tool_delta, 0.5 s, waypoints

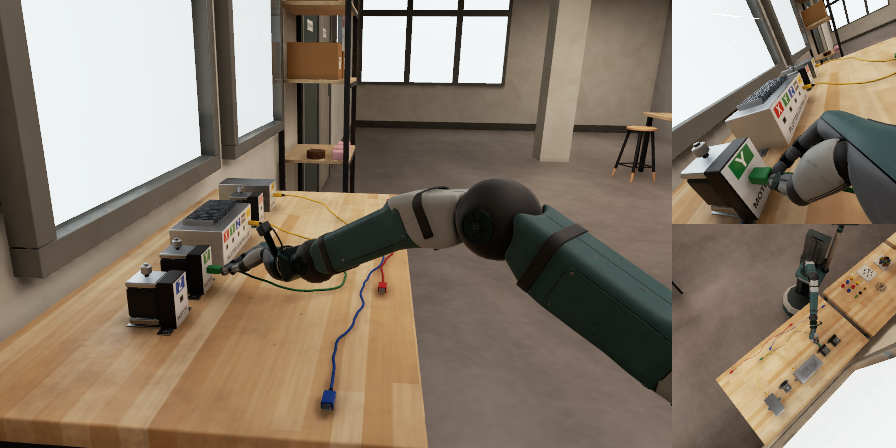R -210 391 970, -91 41 11, 12 0 99, 0, tips 15 41 123, 17 56 125, 7 45 63. Base. Camera 439, 0 29 96, 100 -1 0

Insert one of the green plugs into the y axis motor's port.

R499500500500500500500t502515494i502484493m500499500 B500500500
